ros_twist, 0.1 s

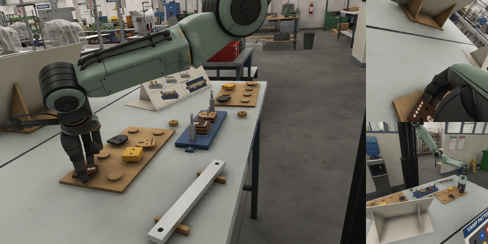R 680 89 28, 0 0 -100, 32 -95 0, 51, tips 19 21 149, 31 92 150, 9 91 150, -13 48 79. Base. Camera 370 649 368, 10 -92 -38, -99 -7 -7

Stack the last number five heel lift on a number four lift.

twist: {linear: {x: 0.000, y: 0.000, z: 0.000}, angular: {x: 0.00, y: 0.00, z: 0.00}}
gripper: {position: 0.033}
thumb: {thumb_x: 0.011, thumb_y: 0.028, thumb_z: -0.002}
index: {index_x: -0.003, index_y: -0.011, index_z: -0.001}
middle: {middle_x: 0.000, middle_y: -0.018, middle_z: -0.003}
ring: {ring_x: 0.000, ring_y: 0.002, ring_z: -0.012}
cmd_vel: {linear: {x: 0.000, y: 0.000}, angular: {z: 0.00}}
